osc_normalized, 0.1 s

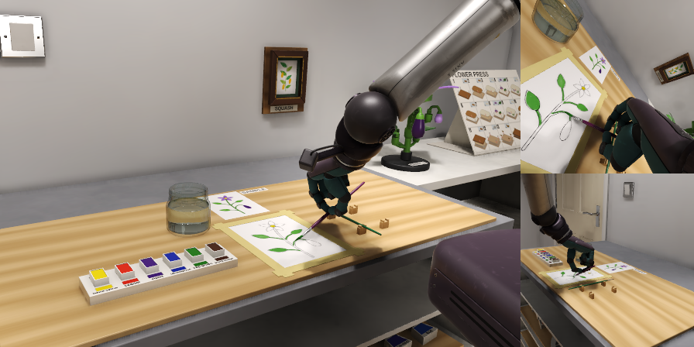R 462 171 46, 11 -25 -96, 94 33 2, 0, tips 17 37 106, 19 53 109, 7 44 65, -10 42 58, -21 40 53. Base. Camera -306 469 359, 94 -20 -28, -19 -98 4

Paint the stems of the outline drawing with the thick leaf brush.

[-0.019, 0.011, 0.002, 0.000, 0.000, 0.000, 0.99, 0.000, 0.000, 0.000, 0.000, 0.000, 0.000, 0.000, 0.000, 0.000, 0.000, 0.000, 0.000, 0.000, 0.000, 0.000, 0.000, 0.000, 0.000]
